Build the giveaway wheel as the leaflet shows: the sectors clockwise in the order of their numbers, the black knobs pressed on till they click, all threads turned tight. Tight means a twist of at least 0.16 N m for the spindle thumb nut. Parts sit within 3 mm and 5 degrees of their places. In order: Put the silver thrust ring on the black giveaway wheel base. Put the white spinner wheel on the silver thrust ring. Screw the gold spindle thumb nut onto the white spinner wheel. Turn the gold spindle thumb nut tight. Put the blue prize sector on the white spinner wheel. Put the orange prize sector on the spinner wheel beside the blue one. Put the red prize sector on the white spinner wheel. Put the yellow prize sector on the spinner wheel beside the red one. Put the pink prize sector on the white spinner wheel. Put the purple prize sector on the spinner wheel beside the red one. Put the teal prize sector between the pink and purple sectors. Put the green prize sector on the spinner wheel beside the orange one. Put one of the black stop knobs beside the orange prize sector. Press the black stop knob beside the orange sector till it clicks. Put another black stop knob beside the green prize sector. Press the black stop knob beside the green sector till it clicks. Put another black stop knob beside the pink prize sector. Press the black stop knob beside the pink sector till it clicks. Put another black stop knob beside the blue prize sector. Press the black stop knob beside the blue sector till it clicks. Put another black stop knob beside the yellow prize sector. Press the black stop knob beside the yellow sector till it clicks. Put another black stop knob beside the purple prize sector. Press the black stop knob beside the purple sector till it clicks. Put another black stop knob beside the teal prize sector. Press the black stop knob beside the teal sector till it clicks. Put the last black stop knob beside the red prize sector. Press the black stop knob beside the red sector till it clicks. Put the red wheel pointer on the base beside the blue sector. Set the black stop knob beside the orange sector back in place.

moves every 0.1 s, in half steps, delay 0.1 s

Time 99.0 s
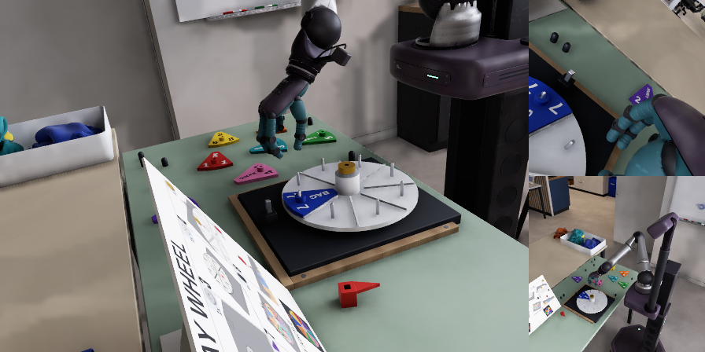C527 R501584455502600497407501462030t515524624i523569625m506570626r490540566l478539560e530487545

R492506616502552501500e545494554
R492506616502552501500e546492550
R492506616502552501500e547492547
R492506616502552501500e546494542
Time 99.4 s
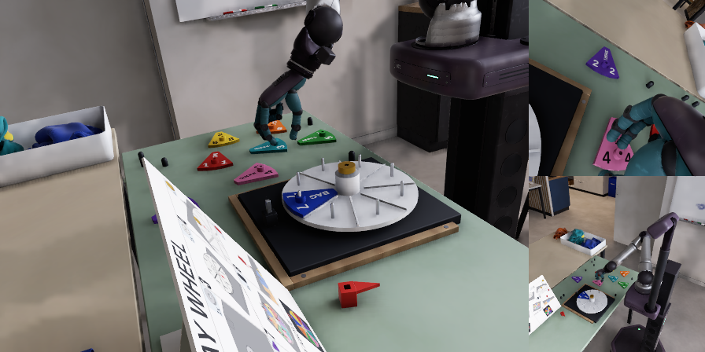C527 R499585473501600497400501491030t515524624i523569625m506570626r490540566l478539560e538486554

R492506616502552501500e547494540
R492506616502552501500e547496538
R492506616502552501500e546494534
R492506616502552499500e545496532
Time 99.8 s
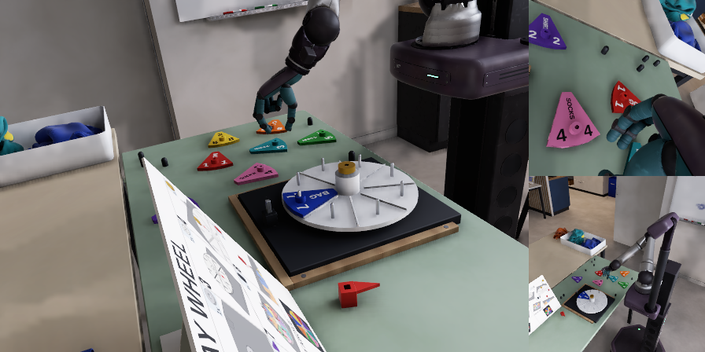C527 R497586492500600497402501520030t515524624i523569625m506570626r490540566l478539560e546485561

R492506616502552499500e544496529
R490506616502552499500e540496526
R490506616502552501500e538496521
R490506616502552501500e536498521
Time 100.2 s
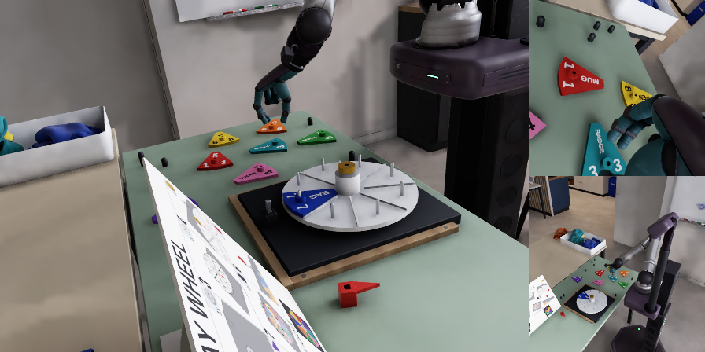C527 R495588511500600498412501547030t515524624i523569625m506570626r490540566l478539560e553485566

R492506616504552501500e532502519
R493510614502554499500e528506520
R493516614502554499500e521512521
R491524614502552499500e513518518
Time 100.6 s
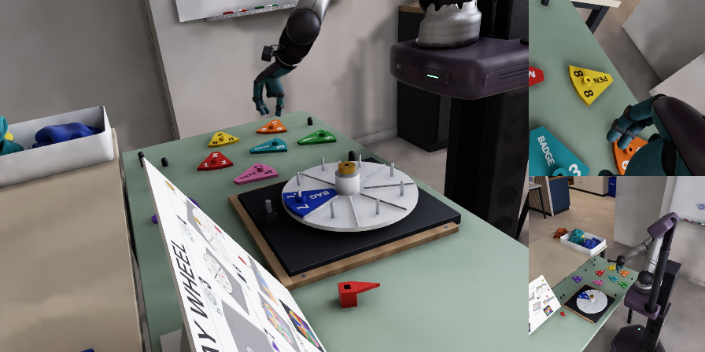C527 R493589530500600499430501571030t515524624i523569625m506570626r490540566l478539560e558485569

R493536606502548501500e505528520
R494550588502540501500e493540519
R497550562502528501500e487540515
R498536535
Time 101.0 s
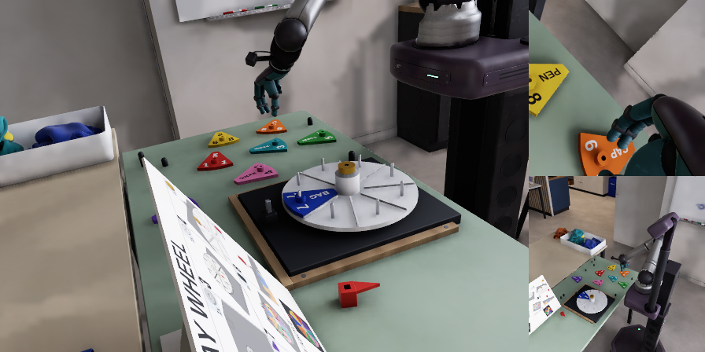C527 R492596545500600499448501586030t515524624i523569625m506570626r490540566l478539560e558491573

hold
R501504502
hold
hold
hold
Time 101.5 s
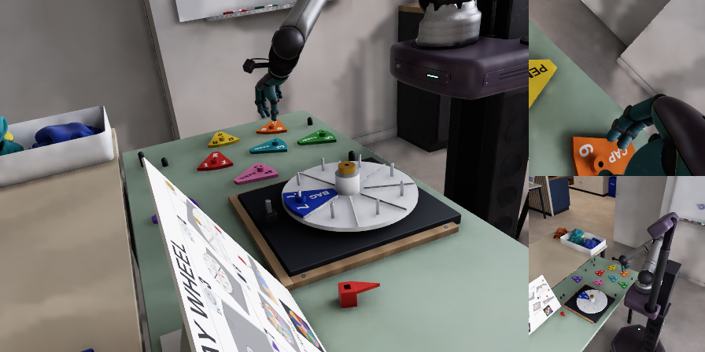C527 R491598547500600500451500587030t515524624i523569625m506570626r490540566l478539560e557493573

hold
R503498497
hold
hold
R501498498
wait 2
R504514499
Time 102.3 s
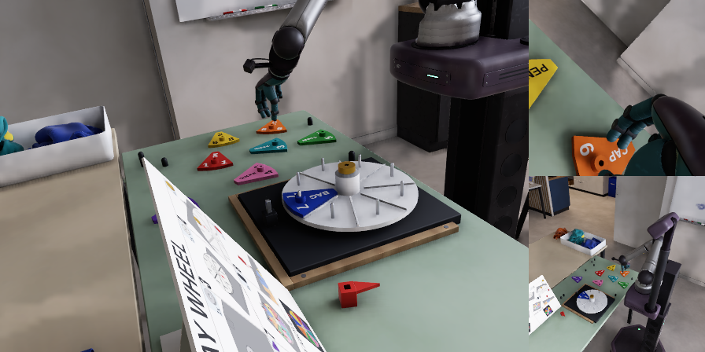C527 R491598546500600500450500587030t515524624i523569625m506570626r490540566l478539560e557492573

R507530498t500504500i500495500m500495500
R507538498
R503534497t500504500i500495500m500494500
R502522499t500504500i500495500m500494500
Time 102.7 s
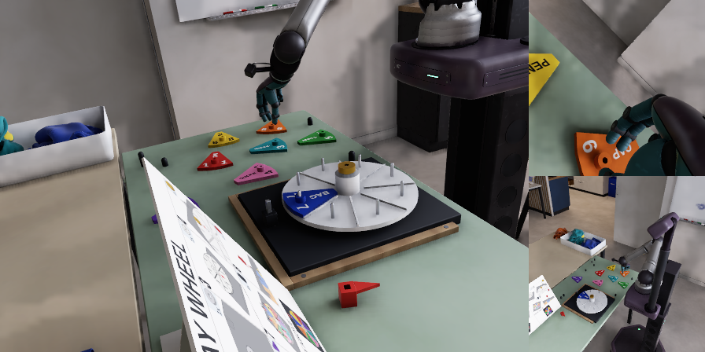C527 R492603546500600500450500587023t515528624i523565625m506565626r490540566l478539560e555496573

Rt500504500i500495500m500494500
Rt500504500i500495500m500494500
Rt500504500i500495500m500494500
Rt500499500i500495500m500500499
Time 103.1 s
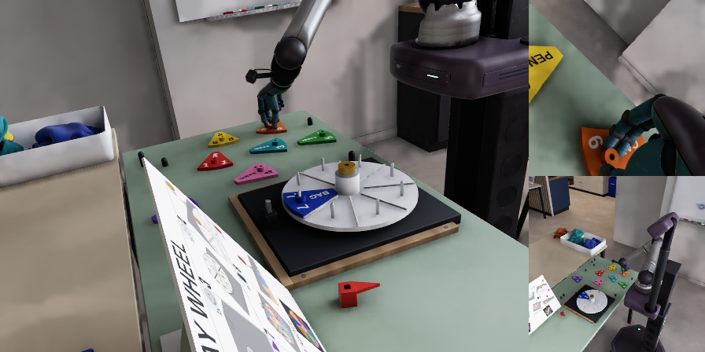C527 R492605546500600500450500587014t515531624i524560626m506559626r490540566l478539560e554497573

Rt500503499i500499499m500497498
Rt501510497i499497498m500495497r500500499l501500499
Rt501514496i499497498m500493498r500500497l501500497
Ri499496499m500494498
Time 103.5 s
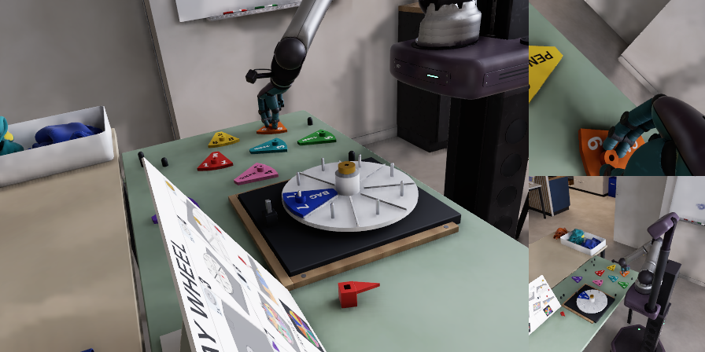C527 R492605546500600500450500587012t515531624i524558625m506558625r490540565l479539559e554497573

Rt501511497r500500497l501500497
R500482500r500500497l501501497e508492500
R500450500e521468498
R504418487500502500500r500500497l500500498e528446489
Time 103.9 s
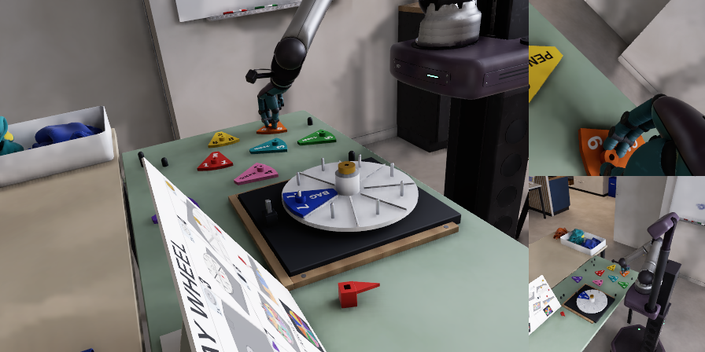C527 R492604546500600500450500587011t516532624i523558625m507558626r490540561l479540555e555495573

R508398465t500511497l500500498e525430478
R513402431500504500500m499493497r500501497l500500498e505434466
R518420399500506500500t500512497i499495498l500501498e477450456
R523444374500506500500t501513496i499494498m499492496r500501498e448470448
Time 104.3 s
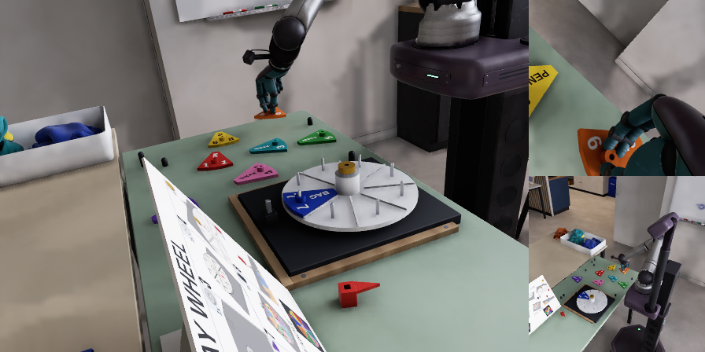C527 R493589540500600500452500588011t515532624i523558625m506558626r490541558l479540553e557485569

R525462360501508498500t501514496m500491496r500501499l500501499e425486443
R526472356501508498500t502515495i499494498l500501499e413496434
R527478354501508498500r499501499e407504426
R527482354500508500500r499501499e405510417
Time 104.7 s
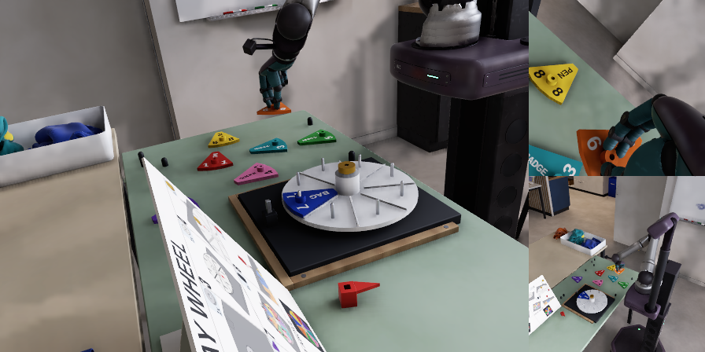C527 R497582518500600500456500590010t515533624i524558625m507558626r490542557l478541551e544484558

R527484354500508500500e405514409
R527486354498508499500e410514400
R527486352498508499500t501513496r500501500e415518391
R527486352500508500500t501511497i499495499m499492497e419522383
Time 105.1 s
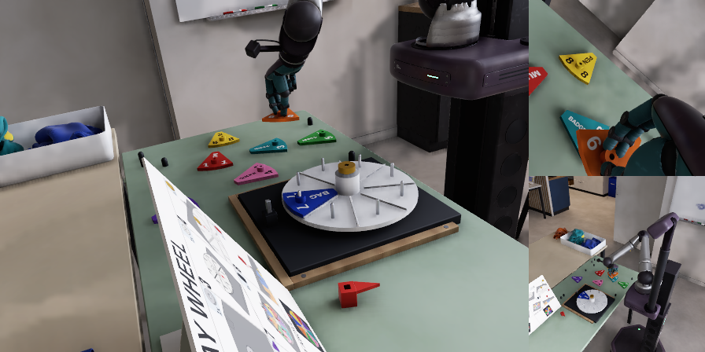C527 R501580495500600500460500592010t515533624i524558625m507558626r490542556l478541551e529486543

R527486354500508500500t501510497i499496498m499493497e433506369
R527486354t501511497i499495498e449494359
R527486354500506500500t501513496i499494498m500492496e468478350
R529486354498508499500t501515496i499493498m500491496e481480349
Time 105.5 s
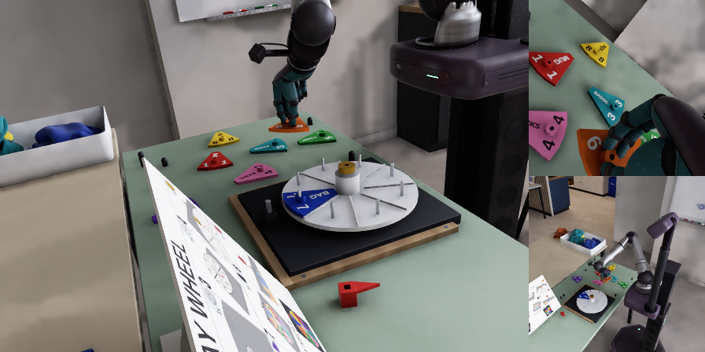C527 R505578471500600500464500593011t515533624i524558625m506558626r490543556l478541551e520486520

R529484354498508499500e488490353
R526484356498508499500t502515495e498492352
R526486356500508500500e503502357
R526490356500508500500e514504356
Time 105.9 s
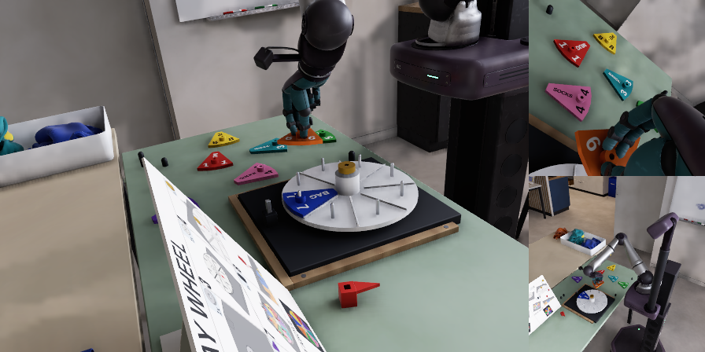C527 R509576447500600500468500595010t515533624i524558625m506558626r490543556l478541551e519484496

R527496354500508500500e520512358
R526506356498508499500e520528362
R526518358498508499500e529536363
R524538378e529542375
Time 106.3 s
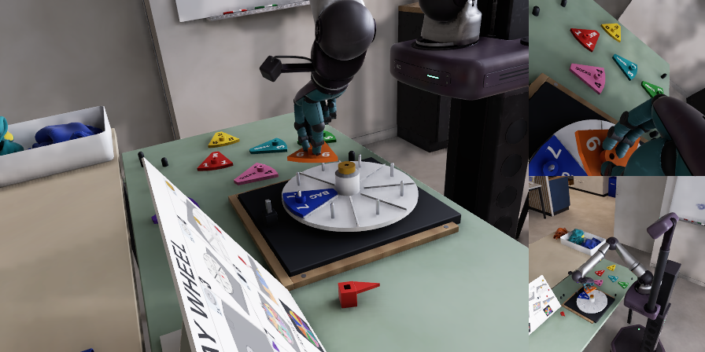C527 R514576423500600501473499596010t515533624i524558625m506558626r490543556l478541551e522488474

R519556405e525548399
R513556441499502502500
R506538471
R503516490
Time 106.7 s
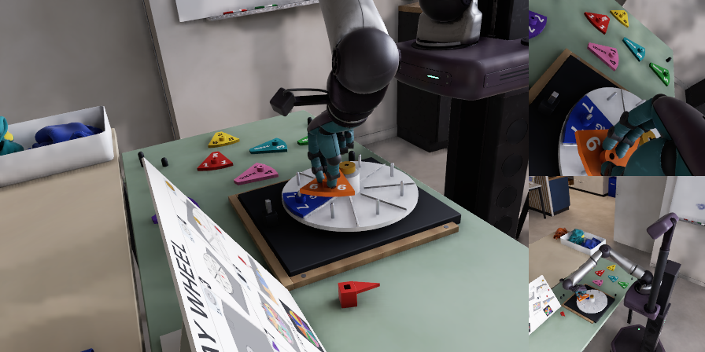C527 R516584408500600501475499597010t515533624i524558625m506558626r490543556l478541551e526494460

R502504501498500499500t502509497i498495498m500493497
hold
hold
Rt501511497m499494497
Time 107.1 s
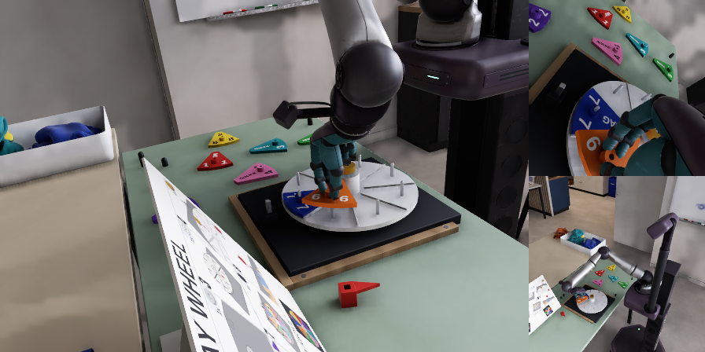C527 R517585407500600500475500597011t515532624i524557625m507558626r490543556l478541551e526495460

hold
R501498504
R500496506
hold
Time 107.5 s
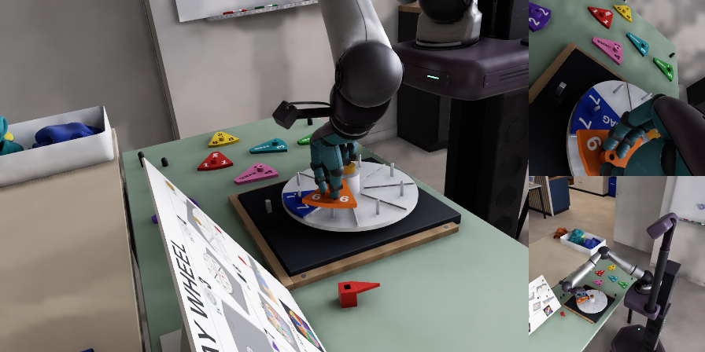C527 R517585407500600500475500597010t515532624i523558625m506558625r490543556l478541551e526495460

hold
hold
hold
R501500502502510499500
R503502503505516497500
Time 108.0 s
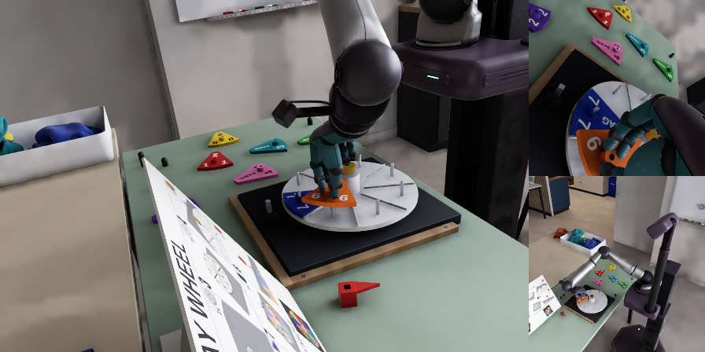C527 R517585408500600500475500597010t515532624i523558625m506558625r490543556l478541551e526495460

R503506503505516497500
R502512501502510499500
R501526502
R501538502
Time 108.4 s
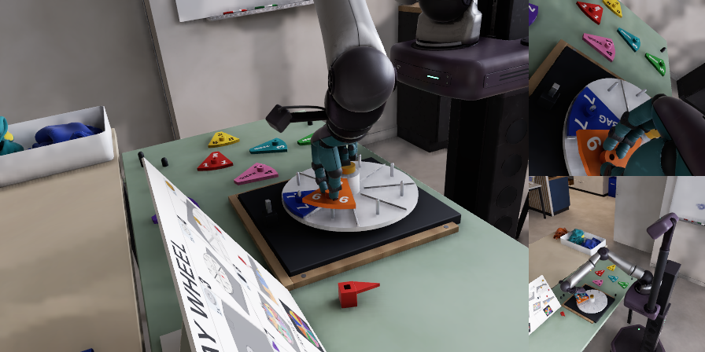C527 R517587408502600502483498598010t515532624i523558625m506558625r490543556l478541551e525498459

R501542502
R501538502
R501526502
hold
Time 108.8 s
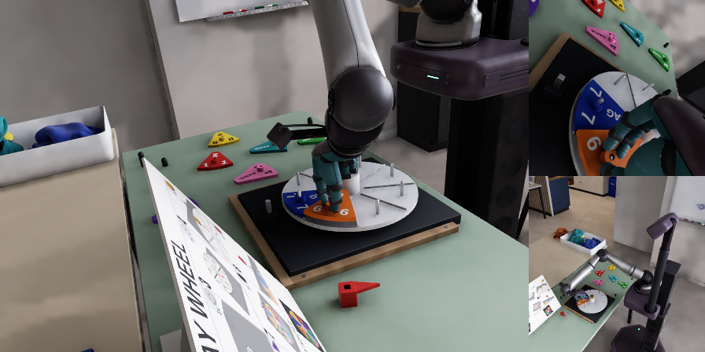C527 R517593408502600502483498598010t515532624i523558625m506557625r490543556l478541551e525501457

R501504502
hold
hold
Ri499496499m500496499
R501494502
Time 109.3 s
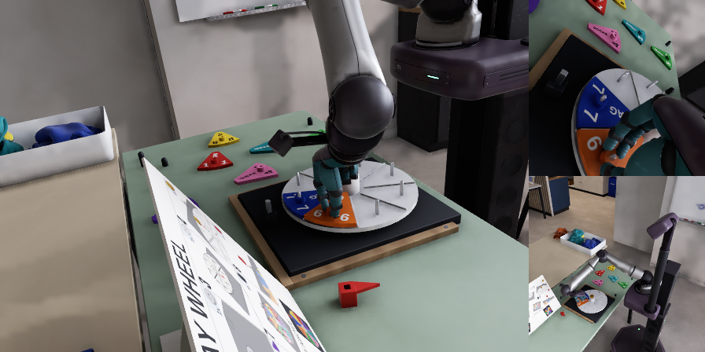C527 R517594408501600502483498598011t515532624i523557625m506557625r490543556l478541551e525502457

R501486502
R501482502496502499500
R501484504490504497500
R500496506489506495500
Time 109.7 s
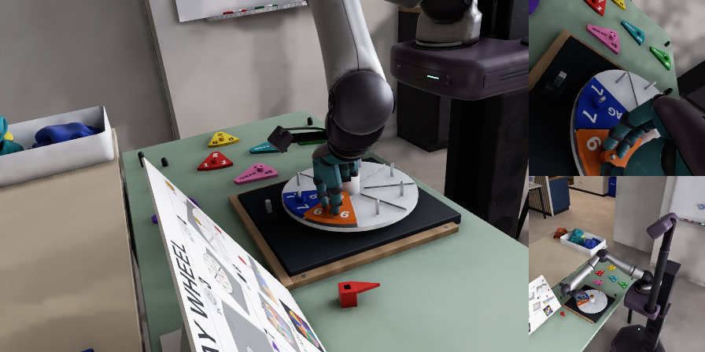C527 R517592408502600501484500599011t515533624i523558625m506558626r490543556l478541551e524500458

R501512504491504495500t500510497m500494497
R499520504
hold
hold
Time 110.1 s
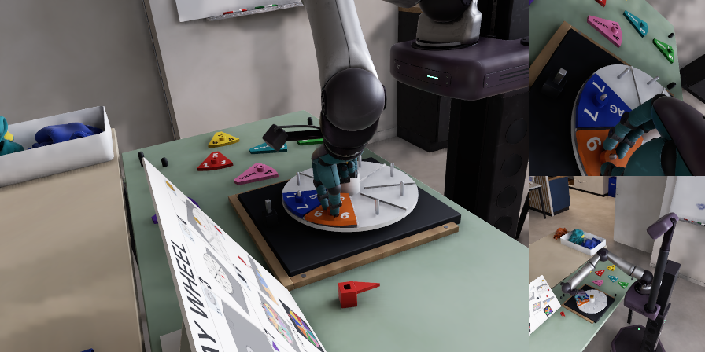C527 R517595408504600497485504599011t515532624i523558625m506558625r490543556l478541551e523501460

hold
R501500502
hold
Rt501508498i499497499m500497499
Rt500503500i500499500m500499500
R501498502t500499500i500501500m500501500
Rt500497500i500503500m500503500
R501492502t500495500i500505500m500505500
R501466502t500491500i500512500m500512500r500498503l500500503
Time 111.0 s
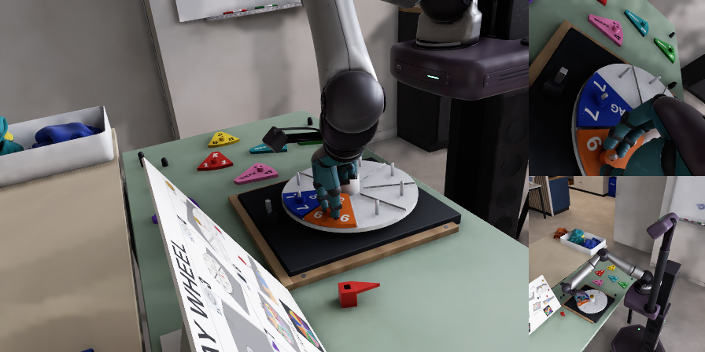C527 R517595408504600497485504599016t515529624i523560625m506560626r490543556l478541551e523501460

R498440508t500495500i500509500m500510500r500499503l500499503
R478432533t500499500m500506500r500498506l501498506
R456444567m500501500r500499504l501499503
R437468598501500502500l500500503
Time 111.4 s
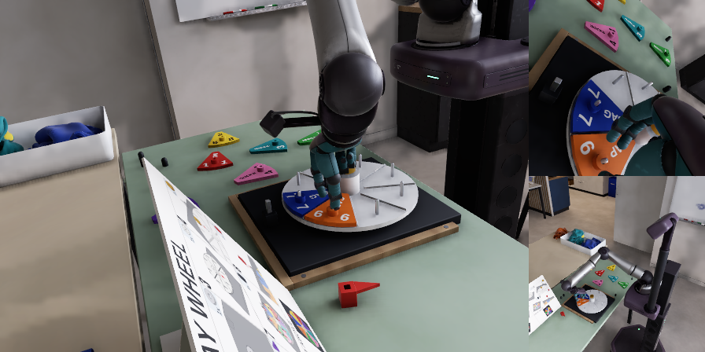C527 R515587410504600497485504599031t515524625i523569625m506570626r490541561l478540556e523495465

R426486614r500500502l500500502
R422498621r500500502
R419504623r500500502
R421506623502500501500r500500502l501500501
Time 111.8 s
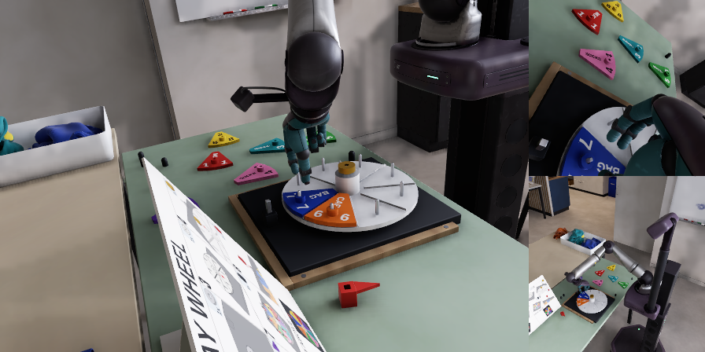C527 R503584428503600497485503599030t515524625i523569625m506570626r490541564l478540558e519489480

R419508623501498502500
R422510621
R419510623
R419508623501500502500
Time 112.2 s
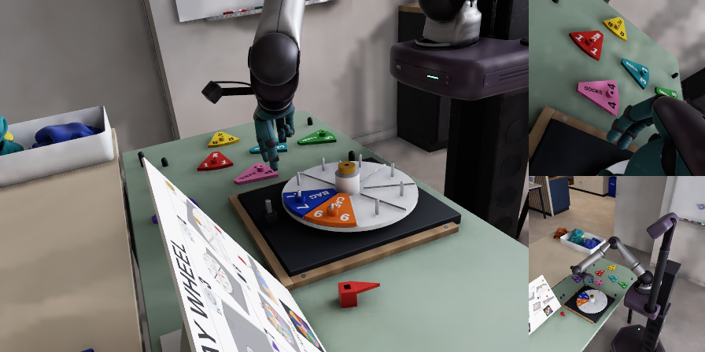C527 R490586447502600498484503599030t515524625i523569625m506570626r490541565l479540559e518487494

R421508623
R421510623503500503500e496504572
R422510621
R420514621
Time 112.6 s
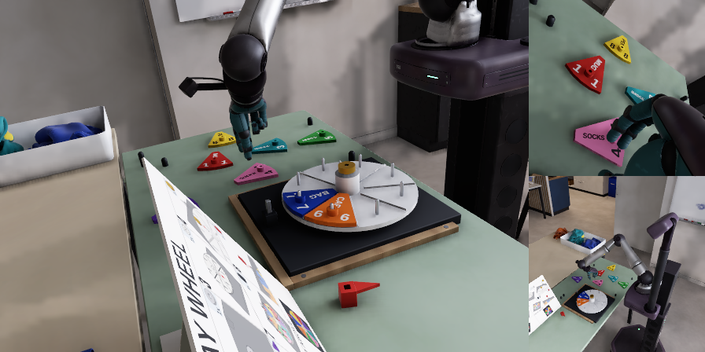C527 R476588466502600498484502599030t515524625i523569625m506570626r490541565l479540559e518486506

R420518621501500502500
R422524619501498502500
R425530616
R437542598501498502500
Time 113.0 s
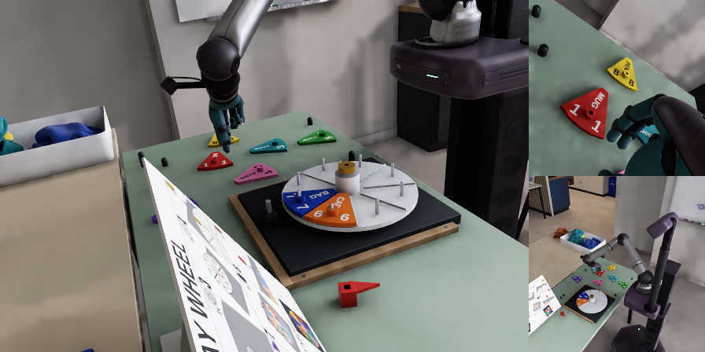C527 R463591485501600499484501599030t515524625i523569625m506570626r490541565l479540559e517489515

R452548576
R472538546
hold
R498506508
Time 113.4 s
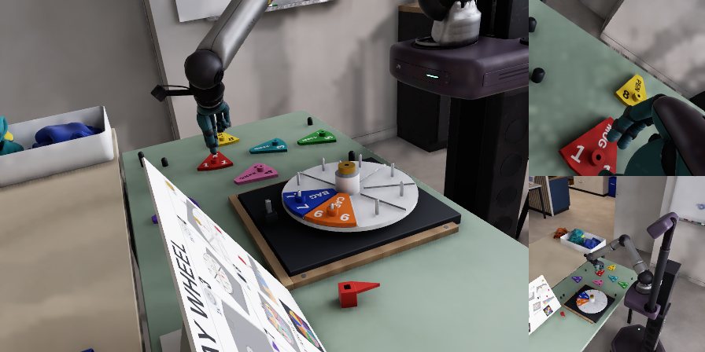C527 R455598497501600500483501599030t515524625i523569625m506570626r490541566l479540559e515494518

hold
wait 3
R502500499
R503500497
hold
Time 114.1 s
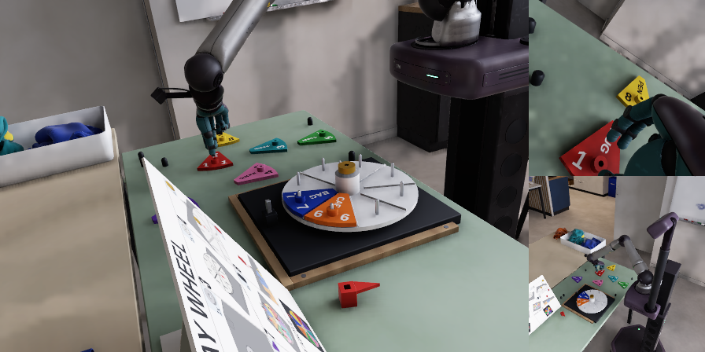C527 R455599497500600500483500599030t515524625i523569625m506570626r490541566l479540559e515494518

hold
hold
hold
R502514499
R504530499t500506500i500495500m500495500
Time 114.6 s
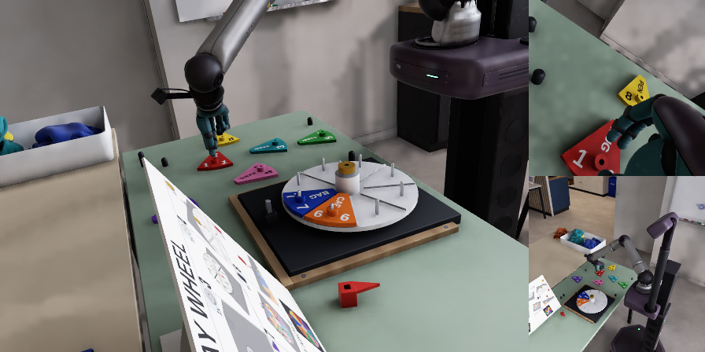C527 R455599497500600500483500599030t515524625i523569625m506570626r490541566l479540559e515495518

R504538499
R504534501t500506500i500495500m500494500
Rt500505500i500495500m500494500
Rt500505500i500495500m500494500
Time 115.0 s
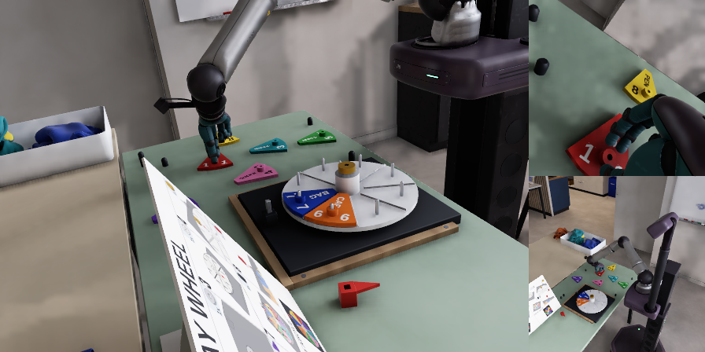C527 R455605497500600500483500599017t515531625i523563625m506563626r490541566l479540559e514498517

R502502501t500505500i500495500m500494500
Rt500500499i500499500m500497500
Rt501507498i500497499m500497498
Rt501513496i499495498m500495497r500500497l500500498
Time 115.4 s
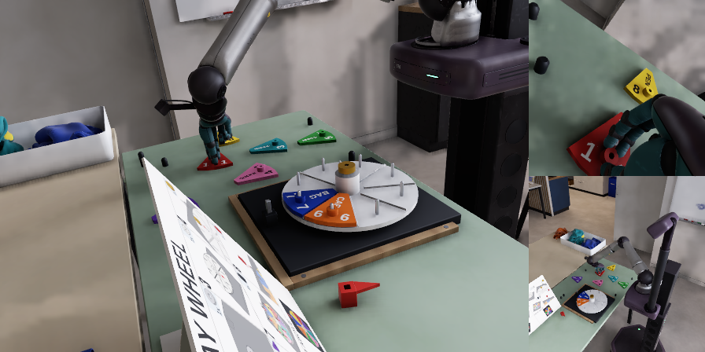C527 R455605497500600500483500599013t515532625i524561626m506559626r490541566l479540559e514498517

Rt502518494i499493497m500493496
Rr500500497l501500497
Ri499492498r500500497
Rt502515495l501501498
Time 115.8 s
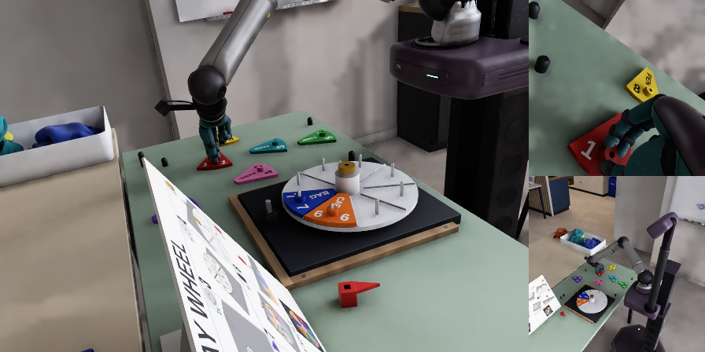C527 R455605497500600500483500599010t515535624i524561625m506559625r490541562l479540556e514498517

R502482501i498491497r500500497l500500498
R502450501
R507428498500492500500r500501497l500500498
R517422490502478501500
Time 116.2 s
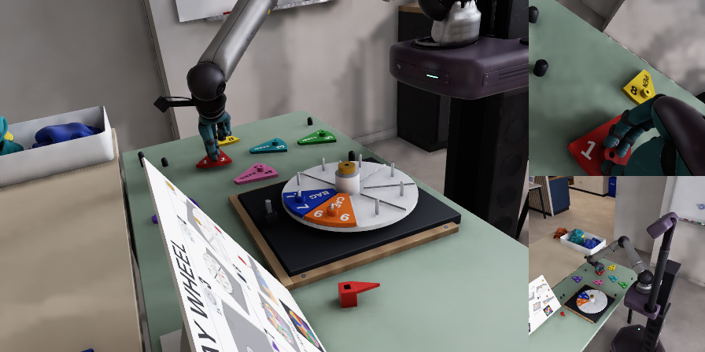C527 R455599497500600500483500599010t515535624i524561625m506559625r490541559l479540554e515494518

R528438483500462500500
R531456478500454500500r500501498l500501498
R533472478500450500500
R536482477500450500500
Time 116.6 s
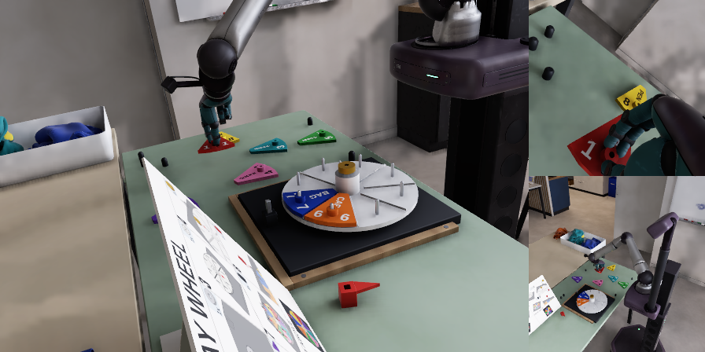C527 R460591494500600500461500592010t515535624i524561625m506559625r490542556l478541551e521485520

R536488477500450500500e528466520
R536490477500448500500e527470522
R536490477500448500500
R535492479500448500500
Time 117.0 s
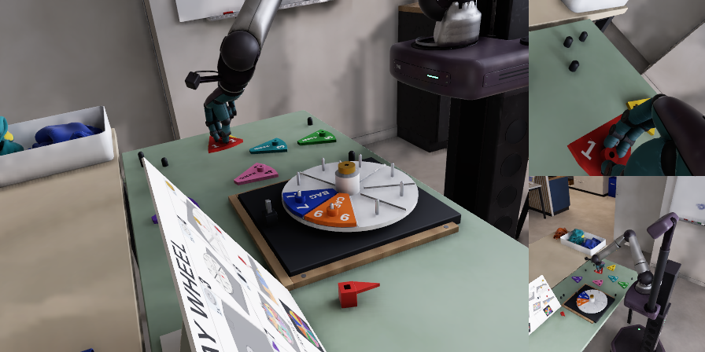C527 R465590490500600500436500577010t515535624i524561625m506559625r490542556l478541551e525479523

R536492477500450500500
R534492476500450500500
R536492477498448499500
R536492477498448499500
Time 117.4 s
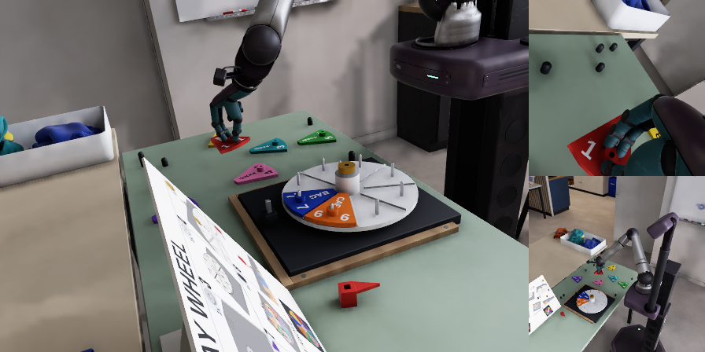C527 R470588486500600500417500556010t515535624i524561625m506559625r490542556l478541551e529475526

R535492479500448500500
R536492477500450500500e525482522
R536492477500450500500
R536492477498450501500
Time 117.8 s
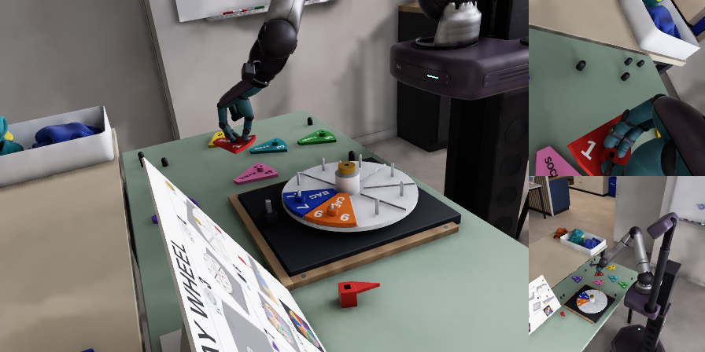C527 R476588483500600500405500530010t515535624i524561625m506559625r490542556l478541551e534471529

R533492478498448501500
R535492479500448500500
R535492479500448500500
R536492477500448500500e523488521
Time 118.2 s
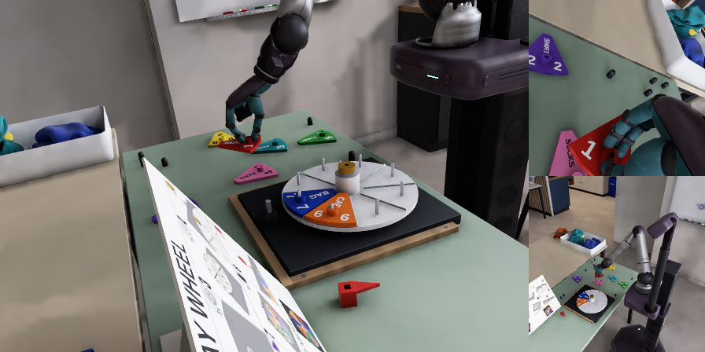C527 R481586479500600500400500502010t515535624i524561625m506559625r490542556l478541551e538468532

R536492477500448500500e521490522
R536492477500450500500e521490521
R534492476500450500500
R536492477498450499500
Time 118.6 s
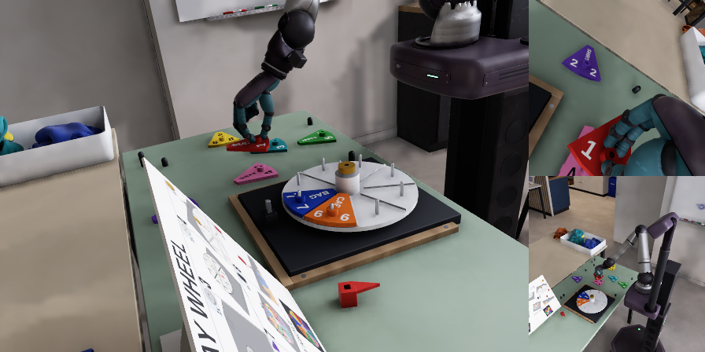C527 R487585475500600500404500473010t515535624i524561625m506559625r490542556l478541551e541466535

R535492479498448499500
R535492479498448499500
R533492478500448500500
R536492477500450500500
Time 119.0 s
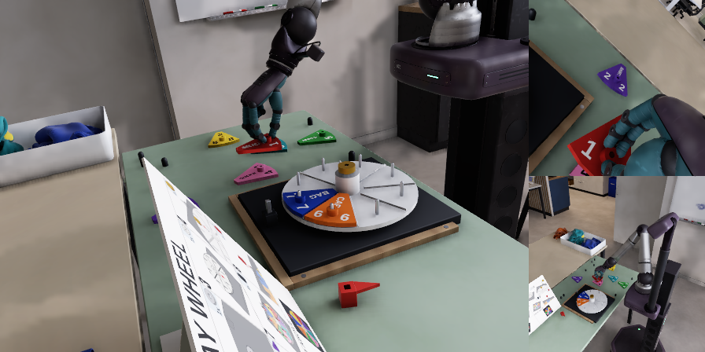C527 R492584472500600500415500447010t515535624i524561625m506559625r490542556l478541551e544464535

R536492477500450500500
R536492477500450500500
R536492477498448499500
R534492476498448499500
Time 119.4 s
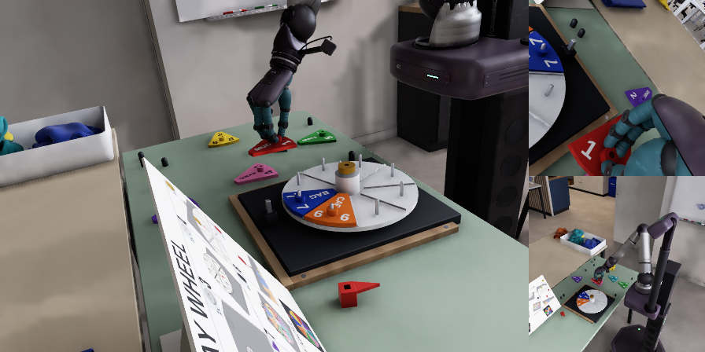C527 R498583468500600500434500425010t515535624i524561625m506559625r490542556l478541551e546462533

R535492479498448499500
R535492479500448500500
R535492479500450500500
R535492479500450500500e496492476
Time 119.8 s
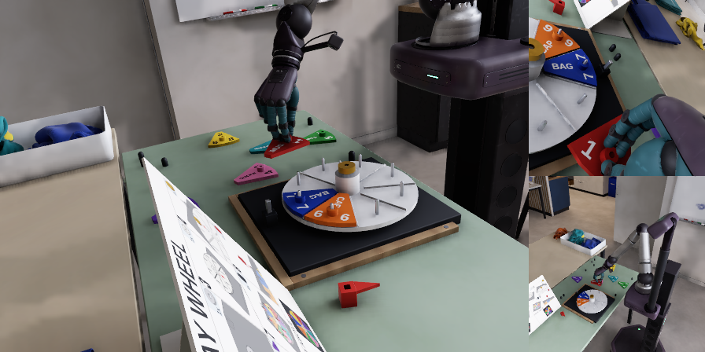C527 R503582464500600500458500409010t515535624i524561625m506559625r490542556l478541551e546460530

R535492479500450500500
R536492477500448500500
R534492476500448500500
R536492477500448500500
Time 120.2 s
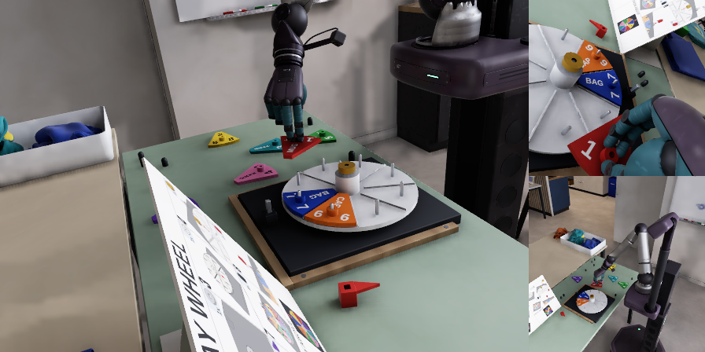C527 R508581460500600500486500401010t515535624i524561625m506559625r490542556l478541551e545459527

R535494479500448500500
R535496479500450500500
R535500479500450500500
R533504478498450499500
